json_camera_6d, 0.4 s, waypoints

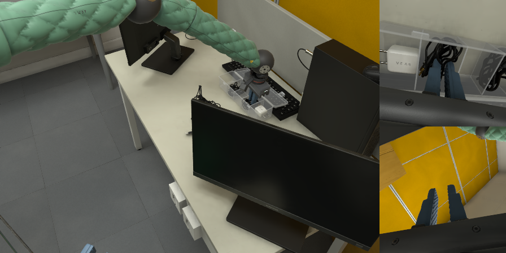R -117 168 412, 40 -69 60, -92 -33 23, 17. L 260 -110 1363, -1 61 79, -49 -70 53, 8. Camera 951, -5 -69 -72
{"right": {"position": [-0.117, 0.168, 0.412], "rotation": [-0.042, 0.641, 0.766, -0.916, -0.330, 0.226], "gripper": 0.017}, "left": {"position": [0.260, -0.110, 1.363], "rotation": [-0.874, 0.378, -0.306, -0.486, -0.698, 0.526], "gripper": 0.008}}

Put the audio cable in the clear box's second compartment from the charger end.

{"right": {"position": [-0.117, 0.168, 0.412], "rotation": [-0.051, 0.649, 0.759, -0.917, -0.331, 0.221], "gripper": 0.017}, "left": {"position": [0.262, -0.111, 1.359], "rotation": [-0.874, 0.377, -0.306, -0.486, -0.689, 0.538], "gripper": 0.018}}
